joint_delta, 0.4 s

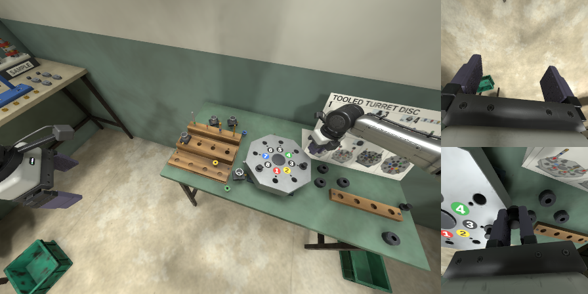R joints 96 55 -108 86 95 -78 20, 567 -391 123, -1 0 -100, 18 -98 0, 17. L joints 93 83 -70 129 107 -95 -8, 361 358 295, 11 -17 -98, -84 -54 0, 94. Torso joints 294. Base. Head 0 55. Camera 232 0 626, 57 0 -82, 0 -100 0

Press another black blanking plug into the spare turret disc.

R502370520427522483556483 L500501500501500501500500 T501 B500500500 E499500
